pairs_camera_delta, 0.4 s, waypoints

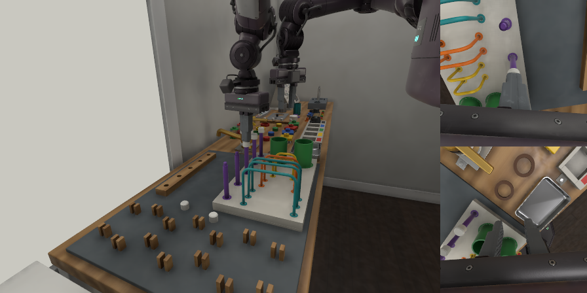R 229 -144 783, 5 94 34, 95 -15 29, 30. L 72 -28 623, 5 94 34, -75 -19 63, 0. Base. Camera 327, -5 -94 -33

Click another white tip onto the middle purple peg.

R: position x=-2 y=+1 z=+2 rotation rx=+0.0 ry=+0.1 rz=-0.1 | L: position x=-1 y=+2 z=-1 rotation rx=-0.6 ry=+0.2 rz=-0.2 | base forward=+0 left=+0 turn_left=+0.0
